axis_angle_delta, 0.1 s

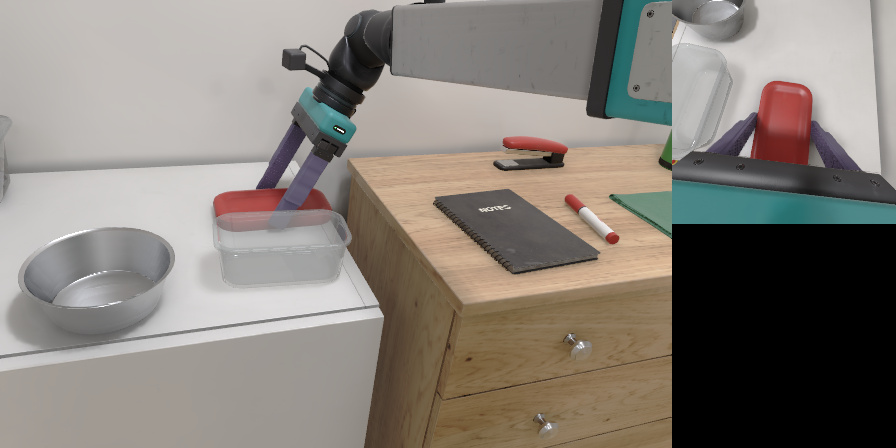R 795 280 18, 0 48 -88, 100 -1 -1, 97. Camera 108 421 381, 82 -29 -49, -29 -95 8

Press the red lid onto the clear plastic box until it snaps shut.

position: -0.2 0.0 0.7; rotation: -0.08 -0.99 -0.10 0.1; gripper: 8.7
